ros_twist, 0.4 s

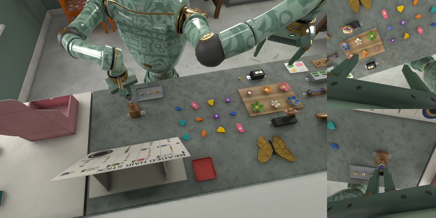R 470 90 182, 0 1 -100, 82 -57 -1, 12. L 175 580 308, 0 0 -100, 0 -100 0, 110. Base. Camera 749 422 756, -42 -24 -87, -42 91 -5

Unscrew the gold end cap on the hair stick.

right_twist: {linear: {x: -0.001, y: -0.001, z: 0.001}, angular: {x: 0.00, y: 0.00, z: 2.00}}
right_gripper: {position: 0.007}
left_twist: {linear: {x: 0.000, y: 0.000, z: 0.000}, angular: {x: 0.00, y: 0.00, z: 0.00}}
left_gripper: {position: 0.110}
cmd_vel: {linear: {x: 0.000, y: 0.000}, angular: {z: 0.000}}
